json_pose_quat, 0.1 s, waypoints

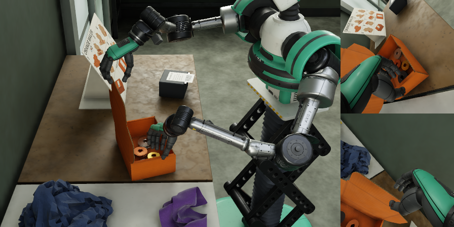R 608 -27 320, 13 1 -99, 99 4 13, 32, tips 15 24 124, 21 70 125, 4 70 125, -12 71 122, -27 73 109. L 502 112 101, 25 -2 -97, 8 100 0, 32, tips 15 -23 125, 21 -70 126, 4 -71 125, -13 -70 122, -27 -73 109. Base. Camera 853 1193 1011, -27 -78 -56, -94 33 1
{"right": {"position": [0.608, -0.027, 0.320], "rotation": [0.045, 0.692, 0.719, 0.050], "gripper": 0.032, "thumb": [0.015, 0.024, 0.124], "index": [0.021, 0.070, 0.125], "middle": [0.004, 0.070, 0.125], "ring": [-0.012, 0.071, 0.122], "little": [-0.027, 0.073, 0.109]}, "left": {"position": [0.502, 0.112, 0.101], "rotation": [0.126, 0.038, 0.991, -0.004], "gripper": 0.032, "thumb": [0.015, -0.023, 0.125], "index": [0.021, -0.070, 0.126], "middle": [0.004, -0.071, 0.125], "ring": [-0.013, -0.070, 0.122], "little": [-0.027, -0.073, 0.109]}, "base": [0.000, 0.000, 0.000]}

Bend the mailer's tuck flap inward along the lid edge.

{"right": {"position": [0.611, -0.027, 0.290], "thumb": [0.015, 0.023, 0.124], "middle": [0.004, 0.070, 0.126], "ring": [-0.013, 0.071, 0.122], "little": [-0.027, 0.072, 0.109]}, "left": {"position": [0.502, 0.113, 0.068], "rotation": [0.128, 0.034, 0.991, -0.003], "ring": [-0.013, -0.071, 0.122], "little": [-0.028, -0.072, 0.109]}, "base": [0.000, 0.000, -0.001]}
